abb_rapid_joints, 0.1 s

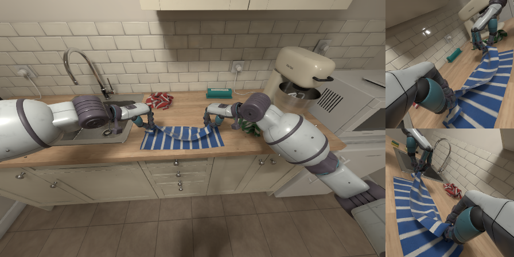R joints 53 47 -31 122 55 -62 8, 669 -135 993, 20 18 -96, 73 63 27, 0, tips 22 49 153, 30 67 155, 6 64 153. L joints 107 66 -96 123 55 -33 34, 670 161 1014, 22 -18 -96, -74 61 -28, 0, tips 20 -50 153, 30 -60 154, 5 -63 154. Torso joints 482. Base. Head -5 45. Camera 195 -7 1448, 70 -6 -71, -9 -100 0
T_ROB_R: MoveAbsJ [53.4,47.0,-30.8,121.9,54.7,-62.1,8.2], vmax, fine, tool0;
T_ROB_R: g_MoveTo 0.0;
T_ROB_R: Set_thumb [21.8,48.9,152.6];
T_ROB_R: Set_index [29.9,67.3,154.7];
T_ROB_R: Set_middle [6.4,64.4,153.4];
T_ROB_L: MoveAbsJ [107.2,66.3,-96.2,122.7,55.0,-32.6,33.7], vmax, fine, tool0;
T_ROB_L: g_MoveTo 0.0;
T_ROB_L: Set_thumb [20.3,-49.8,153.4];
T_ROB_L: Set_index [30.0,-59.7,154.0];
T_ROB_L: Set_middle [5.4,-62.6,153.9];
Set_torso [482.0];
Set_base [0.0,0.0,0.0];
Set_head [-4.9,45.0];

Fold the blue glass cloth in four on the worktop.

T_ROB_R: MoveAbsJ [50.7,47.8,-29.7,123.3,53.8,-59.2,8.2], vmax, fine, tool0;
T_ROB_R: Set_thumb [22.8,60.9,148.4];
T_ROB_R: Set_index [29.5,57.7,151.1];
T_ROB_R: Set_middle [6.1,62.7,152.5];
T_ROB_L: MoveAbsJ [104.2,68.1,-95.2,124.9,49.7,-30.4,37.1], vmax, fine, tool0;
T_ROB_L: Set_thumb [26.0,-85.9,136.7];
T_ROB_L: Set_index [28.1,-37.3,142.7];
T_ROB_L: Set_middle [6.9,-51.8,148.4];
Set_base [0.1,0.0,0.0];
